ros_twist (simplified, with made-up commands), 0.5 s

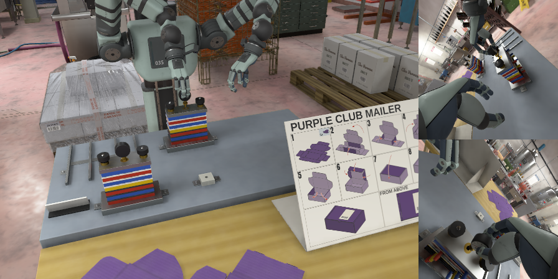R 422 -1 196, 0 -1 -100, 100 -3 0, 13, tips 13 25 104, 21 51 105, 5 52 105, -8 36 47. L 442 192 201, 0 0 -100, -42 91 0, 40, tips 13 -13 105, 20 -65 105, 6 -66 105, -8 -34 55. Base. Camera 1526 -210 648, -84 22 -49, 28 96 -4

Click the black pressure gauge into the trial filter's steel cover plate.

right_twist: {linear: {x: 0.000, y: 0.000, z: -0.019}, angular: {x: 0.00, y: 0.01, z: -0.01}}
right_gripper: {position: 0.000}
right_thumb: {thumb_x: 0.002, thumb_y: -0.003, thumb_z: 0.001}
right_index: {index_x: 0.000, index_y: 0.000, index_z: 0.000}
right_middle: {middle_x: 0.000, middle_y: 0.000, middle_z: 0.000}
right_ring: {ring_x: 0.000, ring_y: 0.000, ring_z: 0.000}
left_twist: {linear: {x: 0.000, y: 0.000, z: 0.000}, angular: {x: 0.00, y: 0.00, z: 0.00}}
left_gripper: {position: 0.040}
left_thumb: {thumb_x: 0.000, thumb_y: 0.000, thumb_z: 0.000}
left_index: {index_x: 0.000, index_y: 0.000, index_z: 0.000}
left_middle: {middle_x: 0.000, middle_y: 0.000, middle_z: 0.000}
left_ring: {ring_x: 0.000, ring_y: 0.000, ring_z: 0.000}
cmd_vel: {linear: {x: 0.000, y: 0.000}, angular: {z: 0.000}}
